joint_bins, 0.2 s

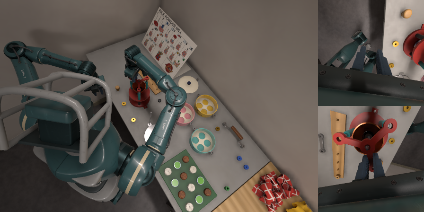R joints 100 0 -94 72 -79 90 -18, 470 67 207, 0 0 -100, -100 1 0, 11. L joints 105 61 -100 139 97 -87 -57, 301 202 181, 0 0 -100, 71 -70 0, 25. Torso joints 387. Base. Camera 9 -249 1020, 42 13 -90, 46 -88 9

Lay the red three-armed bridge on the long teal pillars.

125 128 126 129 126 125 128 0 128 128 128 128 128 128 128 58 128 128 128 128
